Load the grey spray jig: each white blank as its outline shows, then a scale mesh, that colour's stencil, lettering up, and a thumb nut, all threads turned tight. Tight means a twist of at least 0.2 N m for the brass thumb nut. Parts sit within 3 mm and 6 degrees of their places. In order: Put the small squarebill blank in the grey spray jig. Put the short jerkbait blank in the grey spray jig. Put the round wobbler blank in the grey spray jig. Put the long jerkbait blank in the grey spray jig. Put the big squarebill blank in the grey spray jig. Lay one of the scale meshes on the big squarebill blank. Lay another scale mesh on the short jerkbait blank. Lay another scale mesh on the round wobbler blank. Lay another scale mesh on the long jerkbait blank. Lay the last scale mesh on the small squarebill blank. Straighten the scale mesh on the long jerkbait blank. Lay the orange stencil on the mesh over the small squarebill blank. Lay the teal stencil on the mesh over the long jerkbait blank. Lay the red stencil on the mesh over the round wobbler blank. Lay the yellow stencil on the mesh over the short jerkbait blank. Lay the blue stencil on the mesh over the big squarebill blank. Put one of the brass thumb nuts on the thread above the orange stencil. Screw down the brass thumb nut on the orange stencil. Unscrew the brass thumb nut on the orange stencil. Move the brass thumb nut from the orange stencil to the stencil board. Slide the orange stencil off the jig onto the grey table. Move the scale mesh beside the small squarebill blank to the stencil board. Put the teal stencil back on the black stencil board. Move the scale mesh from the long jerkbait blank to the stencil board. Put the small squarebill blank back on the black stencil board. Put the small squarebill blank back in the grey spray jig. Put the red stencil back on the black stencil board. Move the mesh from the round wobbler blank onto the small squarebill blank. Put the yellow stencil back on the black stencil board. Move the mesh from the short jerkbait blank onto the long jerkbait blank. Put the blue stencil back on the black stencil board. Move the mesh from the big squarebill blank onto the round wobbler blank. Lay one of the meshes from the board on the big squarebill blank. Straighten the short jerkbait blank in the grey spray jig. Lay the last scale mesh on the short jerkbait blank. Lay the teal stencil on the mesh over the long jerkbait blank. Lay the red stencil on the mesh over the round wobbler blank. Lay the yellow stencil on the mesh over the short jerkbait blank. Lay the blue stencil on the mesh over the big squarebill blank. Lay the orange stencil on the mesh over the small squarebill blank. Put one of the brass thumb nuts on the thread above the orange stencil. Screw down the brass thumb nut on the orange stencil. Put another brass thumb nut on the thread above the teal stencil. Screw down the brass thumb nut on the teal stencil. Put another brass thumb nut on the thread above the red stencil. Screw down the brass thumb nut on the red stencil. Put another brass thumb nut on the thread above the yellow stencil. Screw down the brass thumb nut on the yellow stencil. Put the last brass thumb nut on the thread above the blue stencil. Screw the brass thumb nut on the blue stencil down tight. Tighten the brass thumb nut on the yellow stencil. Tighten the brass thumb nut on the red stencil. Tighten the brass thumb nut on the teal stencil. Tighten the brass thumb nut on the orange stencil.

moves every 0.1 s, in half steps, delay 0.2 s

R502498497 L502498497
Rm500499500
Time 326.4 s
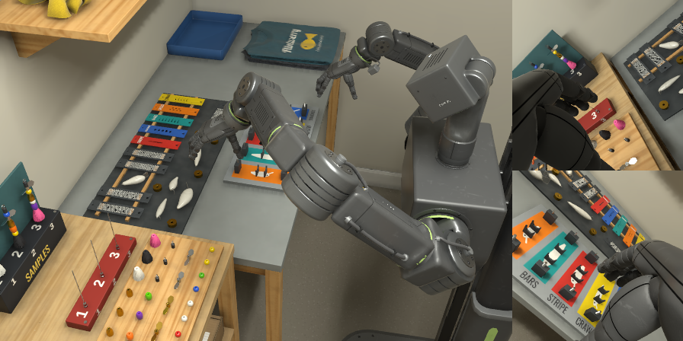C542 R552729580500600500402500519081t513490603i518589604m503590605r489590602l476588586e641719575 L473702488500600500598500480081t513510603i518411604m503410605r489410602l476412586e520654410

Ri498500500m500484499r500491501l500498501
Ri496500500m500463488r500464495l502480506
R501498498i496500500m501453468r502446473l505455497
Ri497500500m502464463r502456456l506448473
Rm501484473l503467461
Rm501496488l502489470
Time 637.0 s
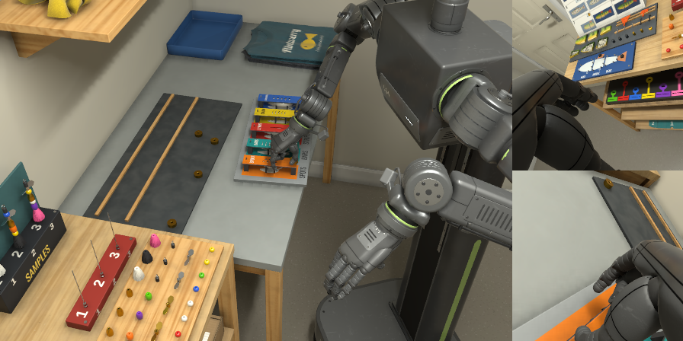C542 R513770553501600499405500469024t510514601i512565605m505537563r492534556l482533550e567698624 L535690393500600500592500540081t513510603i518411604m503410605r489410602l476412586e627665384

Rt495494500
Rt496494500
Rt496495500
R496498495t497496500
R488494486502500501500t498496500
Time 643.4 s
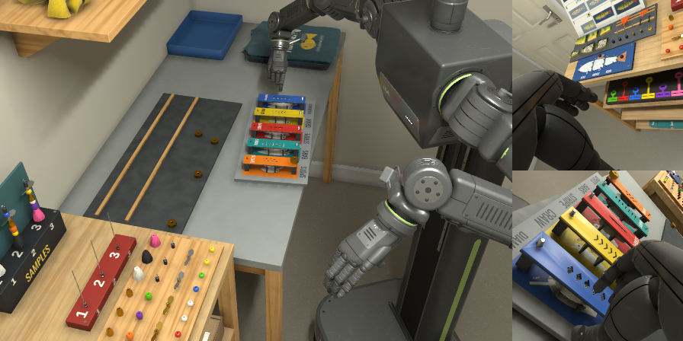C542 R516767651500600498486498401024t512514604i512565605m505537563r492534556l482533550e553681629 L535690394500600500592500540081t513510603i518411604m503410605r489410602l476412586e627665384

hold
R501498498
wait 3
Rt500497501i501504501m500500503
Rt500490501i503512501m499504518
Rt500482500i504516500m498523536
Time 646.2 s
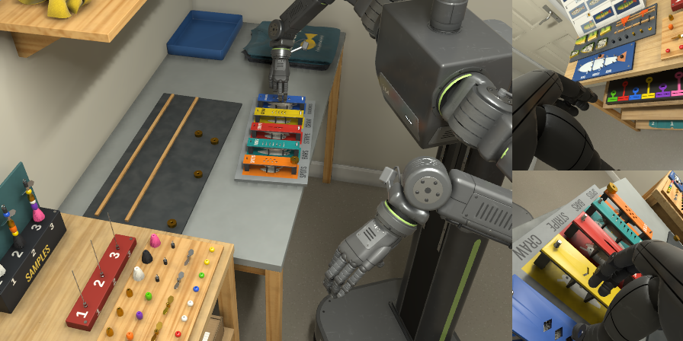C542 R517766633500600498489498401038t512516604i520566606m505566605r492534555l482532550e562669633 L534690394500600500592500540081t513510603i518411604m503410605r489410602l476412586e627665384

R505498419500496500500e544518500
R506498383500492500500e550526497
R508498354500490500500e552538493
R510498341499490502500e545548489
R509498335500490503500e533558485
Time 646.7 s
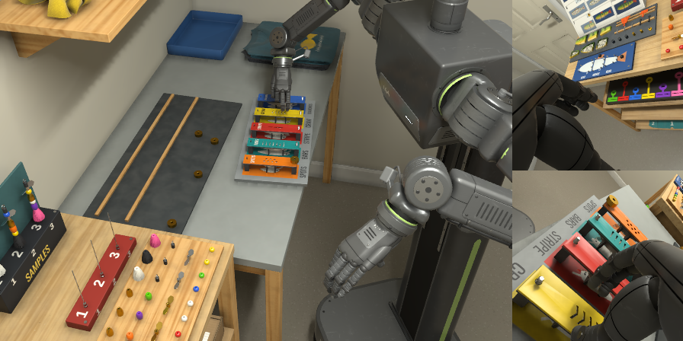C542 R518765616501600499493499400038t512514604i520565606m505565605r492534556l482533551e573674634 L534690394500600500592500540081t513510603i518411604m503410605r489410602l476412586e627665384

R509496333499490502500e504544488
R509498333499490502500e469528492
R509498335499490502500e444522491
R509498353
R509498380498494499500
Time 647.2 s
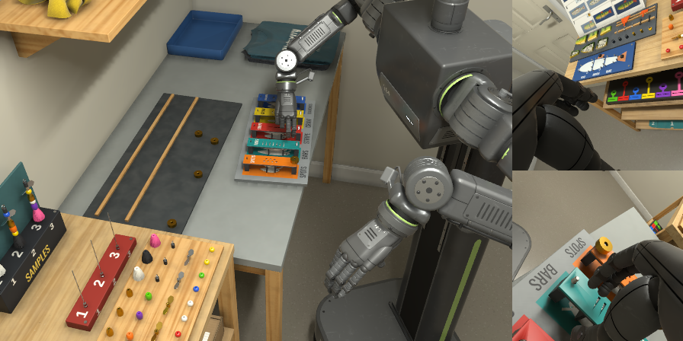C542 R520765581500600501500501400038t512514604i520565606m505565605r492534556l482533551e571682631 L535690394500600500592500540081t513510603i518411604m503410605r489410602l476412586e627665384

R507502416
R506506452
R504508478
R503506492
hold
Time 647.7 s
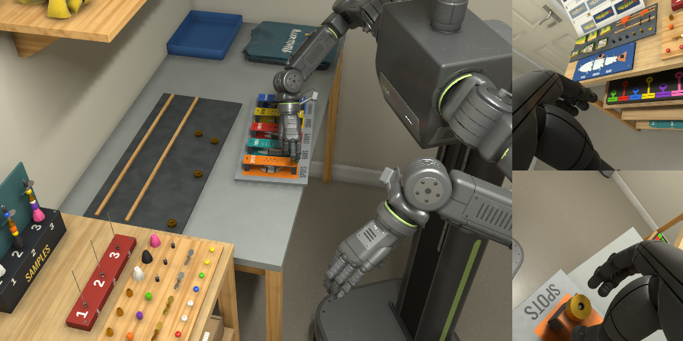C542 R522766560500600501503501400038t512514604i520565606m505565605r492534556l482533551e566689628 L535690394500600500592500540081t513510603i518411604m503410605r489410602l476412586e627665384

hold
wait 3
R503500502
hold
hold
hold
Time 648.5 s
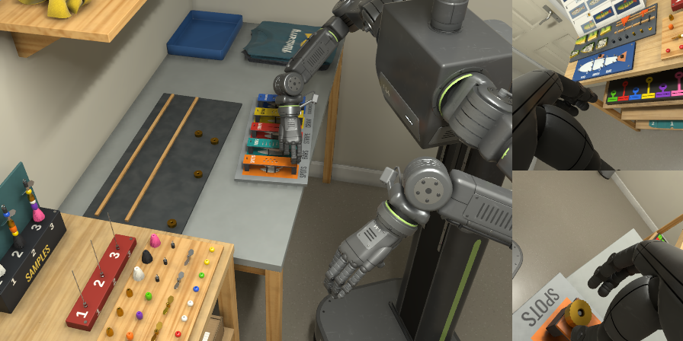C542 R522766559500600500503500400038t512514604i520565606m505565605r492534556l482533551e566690628 L535690394500600500592500540081t513510603i518411604m503410605r489410602l476412586e627665384

R500504500t500501500i500499500l500500499
R500510500499500502500t501506499i500497499m500497499r500500499
R500516500t500501500i500499500m500498500r500499500
R502518501m500499500r499500500
R502516501r500500501
R501514498t500502500i500497500m500498500
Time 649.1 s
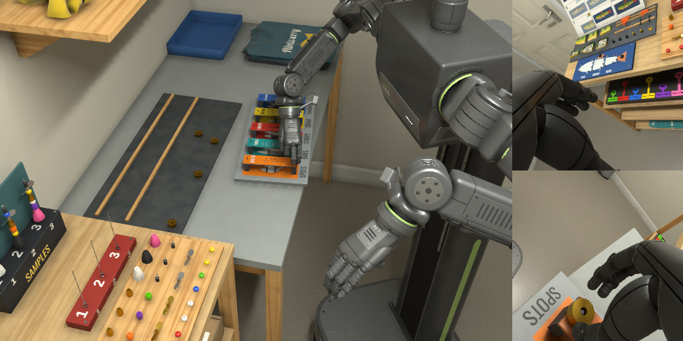C542 R522768559500600500503500400034t513517604i520563605m505563605r492534555l482533550e567692627 L535690394500600500592500540081t513510603i518411604m503410605r489410602l476412586e627665384

R500508500501500498500t500508500i500491500m500492500
Rt500505500i500495500m500496500
Rt500506499i500497499r500500499
Rt501509498i500497499m500498499r500500497l501500498
Rt501511498i499496499m500496499
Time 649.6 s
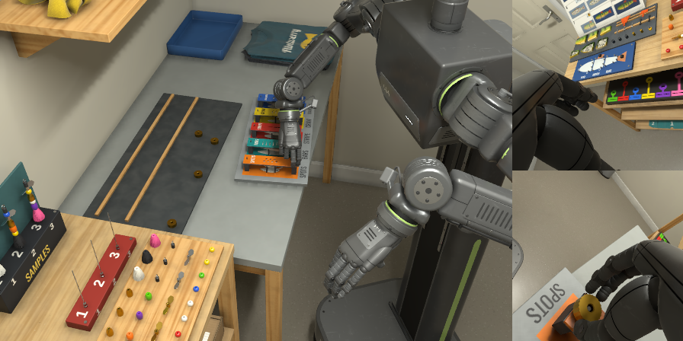C542 R522770559500600500503500400025t513520605i520557606m505558605r492534556l482533550e567693626 L535690394500600500592500540081t513510603i518411604m503410605r489410602l476412586e627665384

Rt501511497i499496499m500495498
R503500500498500499500t501511497i500496499m500496499r500500498l501500498
Rt501511497r500500498
R502498497r500500498l500500498
Ri499496499r500500498l500500498
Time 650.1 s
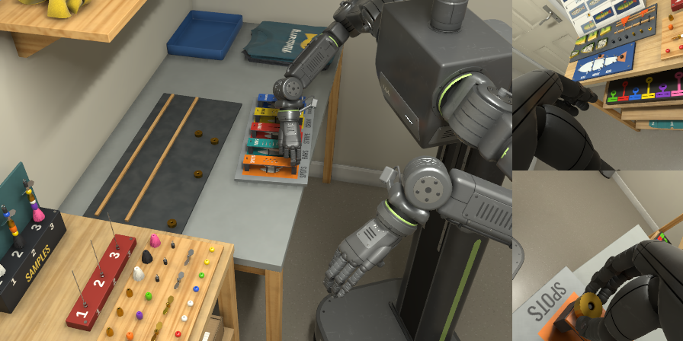C542 R522771560501600500503500400019t513523604i520555605m505554604r492534552l483533547e567693626 L535690394500600500592500540081t513510603i518411604m503410605r489410602l476412586e627665384

Rr500500498
Rr500500498l500500498
R503498500t502517495i499493498m500495498r500501498l500501499
R502498501t503522492i499491497m500493497l500501499
Ri499490497
R502500501t503522492i499489497m499492497r499501499l500501499
hold
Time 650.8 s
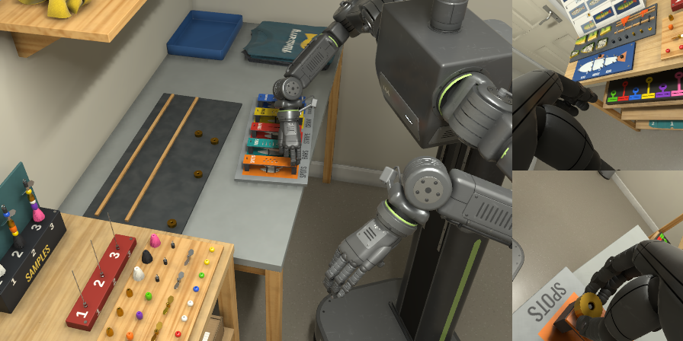C542 R521771560501600500503500400018t513524604i519554605m506554604r492534549l482534544e567693626 L534690394500600500592500540081t513510603i518411604m503410605r489410602l476412586e627665384

hold
Rr500501499
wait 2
R503498500500508503500
R503498500500516503500
R504498501500526503500
R504500501500530500500
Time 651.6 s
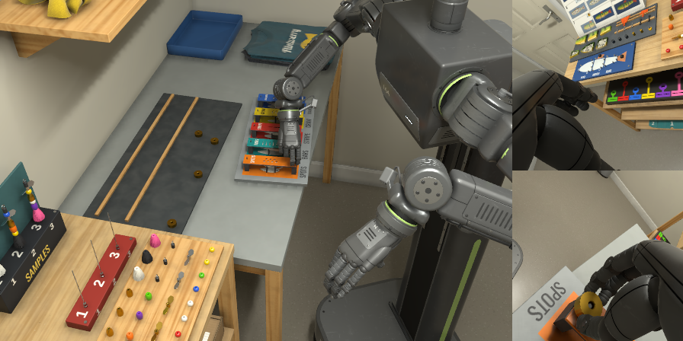C542 R521771560500600500499500400017t512524604i520554605m505553604r492536547l482535543e568693627 L534690394500600500592500540081t513510603i518411604m503410605r489410602l476412586e627665384

R502500501500530500500
R502498501500526500500
hold
hold
Rt508521493l500501500
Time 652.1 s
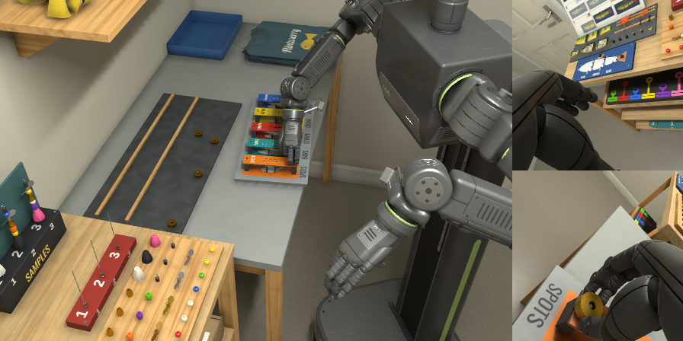C542 R522770560500600500480500402017t509525603i520554605m505554604r492536547l482535543e571692627 L535690394500600500592500540081t513510603i518411604m503410605r489410602l476412586e627665384

hold
hold
R502500501500510500500
R502500501500520500500
R503500500500526500500t509521492i497488496
R503500500500526500500
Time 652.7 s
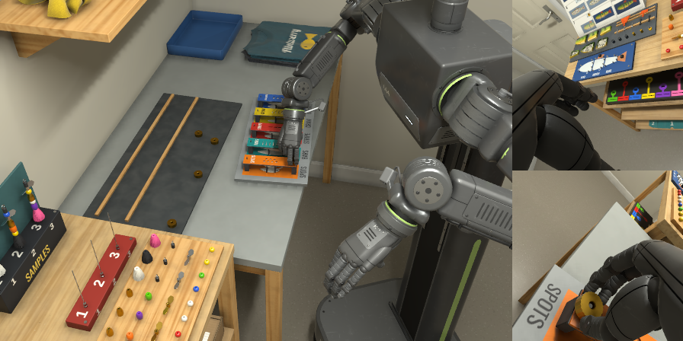C542 R522770560500600500475500403016t509525604i521554605m505554604r492536547l482535543e573692627 L535690394500600500592500540081t513510603i518411604m503410605r489410602l476412586e627665384

R502500501500518500500
Rt512521492i498489496m500491496
hold
hold
R502500501502506501500
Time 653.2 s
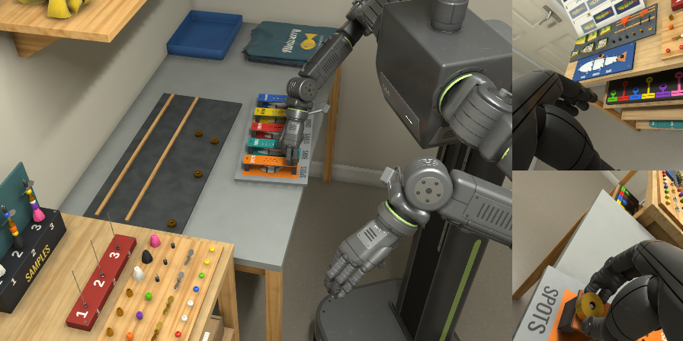C542 R522771560500600500465500406017t508525603i520554605m505554604r492536547l482535543e576693627 L535690394500600500592500540081t513510603i518411604m503410605r489410602l476412586e627665384

R502500501502510501500t514522492
R502498501500512500500
R502500501500512500500
hold
R502500501500506500500t515522491i498488496m499490496
hold
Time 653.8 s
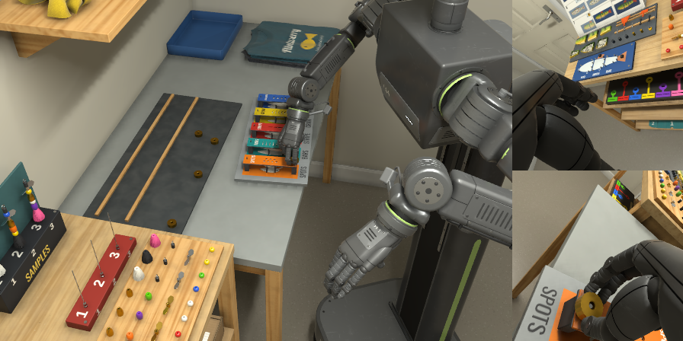C542 R522771560500600500459500409017t508525604i520554605m505555604r492536547l482535543e579694626 L535690394500600500592500540081t513510603i518411604m503410605r489410602l476412586e627665384

hold
hold
hold
R504498501500506500500t515522492i497487495
R504500501500510500500
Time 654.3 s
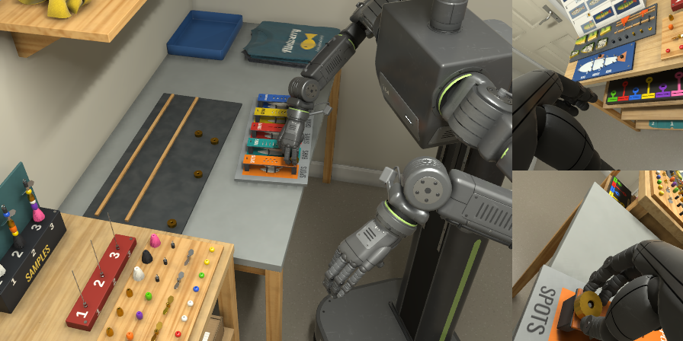C542 R521771560500600500458500409016t509525604i521554605m504553604r492536547l482535543e579694626 L534690394500600500592500540081t513510603i518411604m503410605r489410602l476412586e627665384

R504500501500512500500
R506500499500512500500
Ri496485495m501492497
hold
hold
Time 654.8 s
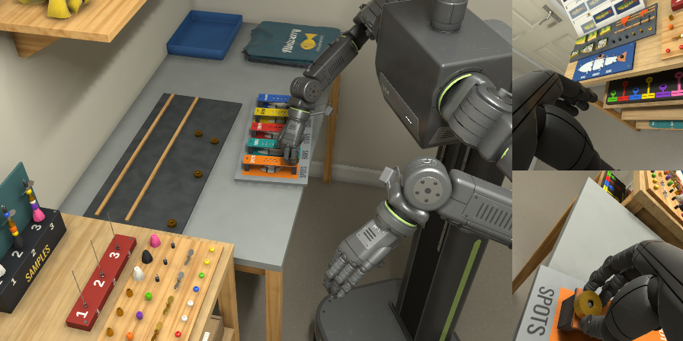C542 R521771560500600500452500412016t509526604i521555605m504553604r492536547l482535543e582696625 L534690394500600500592500540081t513510603i518411604m503410605r489410602l476412586e627665384

R506500499500502500500
hold
hold
Rt507511497i500492498m500498499
R507498498500500497500t499500500i500499500m500501500
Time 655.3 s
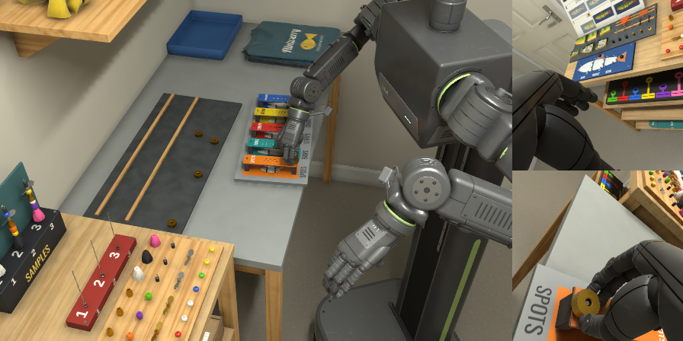C542 R521771561499600500452500412015t511526604i518556605m505551603r492536547l482535543e583696625 L534690394500600500592500540081t513510603i518411604m503410605r489410602l476412586e627665384

Rt500499500i500501500
Rt501498500i499501500m500502500
Rt502498500i500502500m500502500
R504500498500504500500t502498500i500502500m500502500
R504500498499522502500t502491500i501509500m500509501r500500501l500498502
R504500498500544503500t502490500i501507500m500511501r500498505l500499502
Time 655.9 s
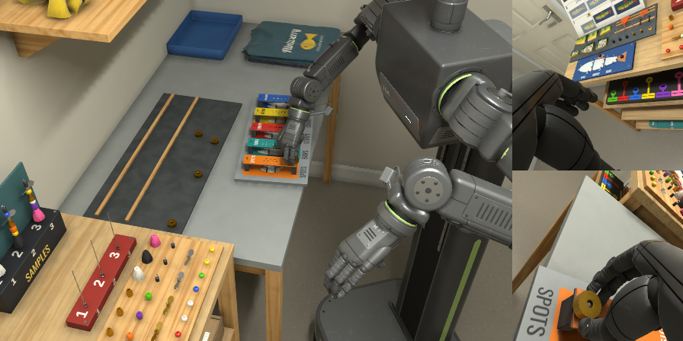C542 R521770560501600500451500413022t510522604i518559606m505554604r492536547l482535543e582696625 L535690394500600500592500540081t513510603i518411604m503410605r489410602l476412586e627665384

R503500500500570503500t502494500i501503500m500510501r500499504l500498504
R502500501502590501500t501498500m500503500
R502498501500604500500r500500502l500500501e643596319
R502498501500606500500m500499500l501500501
R502500501501596498500r500500502l501500501e585560320
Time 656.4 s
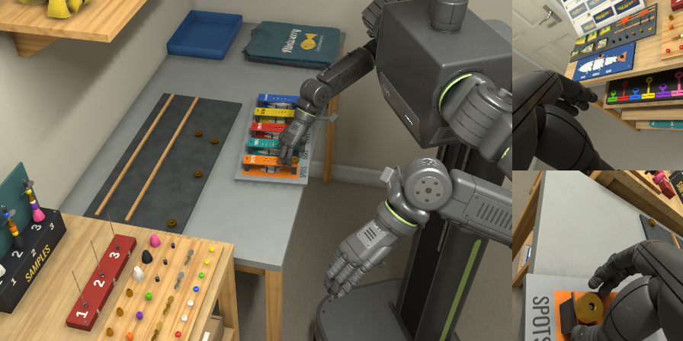C542 R522771560500600499420499441038t512514604i519564606m505565605r492535551l481533547e606710605 L535690394500600500592500540081t513510603i518411604m503410605r489410602l476412586e627665384

R502500501501578498500r500500502e547534368
R500500500501550498500l500500501
R499500502502526501500r500500502l500500501e509508464
Rl500500501
Rl500500501
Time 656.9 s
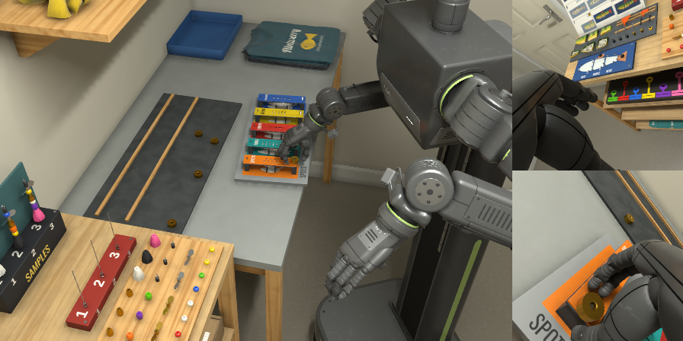C542 R522770560500600499400500495038t513514604i519564606m505564605r492534554l482533548e617719579 L535690394500600500592500540081t513510603i518411604m503410605r489410602l476412586e627665384

Rl500500501
Rr500499500
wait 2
R499500502
hold
R499500502
hold
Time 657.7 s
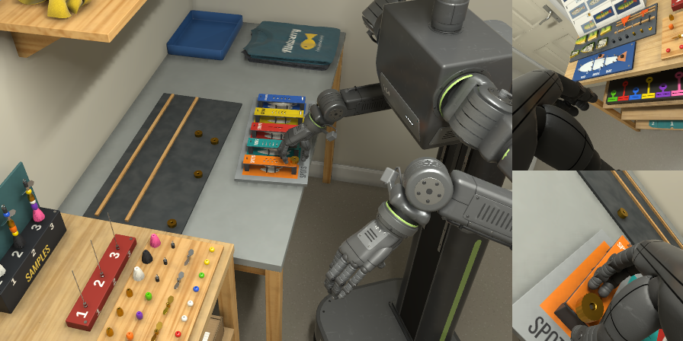C542 R522770560499600500400499497038t513514604i519564606m505564605r492533555l482533549e617719579 L535690394500600500592500540081t513510603i518411604m503410605r489410602l476412586e627665384

hold
R500502503498500499500t500505500i501493499m500495500
R499502504497500498500t500511500i501488499m500489500e493496520
Rt500512500i500489500m500488500e493496522
Rt500506500i500496500m500495500
Rt500499500
Rt501508497i499496498m500498498r500500499
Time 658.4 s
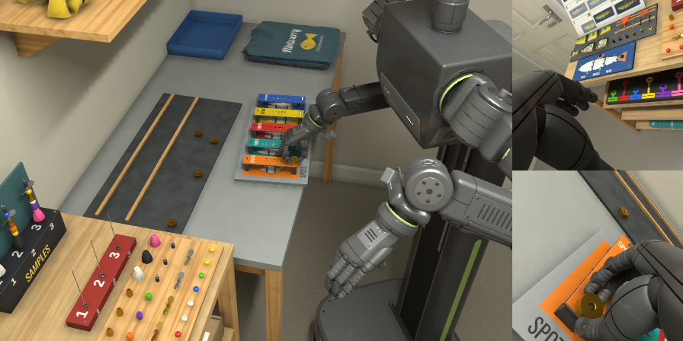C542 R522771560500600499400500497020t513522605i520555606m505554605r492533555l482533549e616718582 L535690394500600500592500540081t513510603i518411604m503410605r489410602l476412586e627665384

Rt502517494i498491497m500493496r500500498l500500498
Rt502523492i498488496m500490496r500500497l501500498
hold
Ri499488496r500500498l501501498
Rr500500498l500500498
Rr500500498l500500498
Rr500500498l500500498
hold
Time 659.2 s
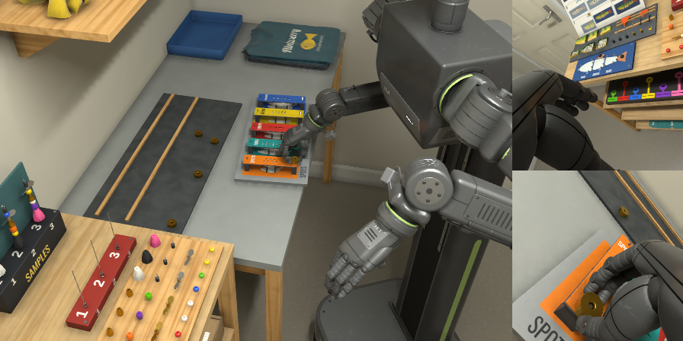C542 R522771560501600499400500497017t512524604i521554605m505553604r492533550l482534545e616718582 L535690394500600500592500540081t513510603i518411604m503410605r489410602l476412586e627665384

R499500502500496500500r500501498l500501498
R499500502502488501500
R499500502502478501500
R499500502502470501500
R499500502500468500500t502522492r500501499l500501499
R500500503500472500500
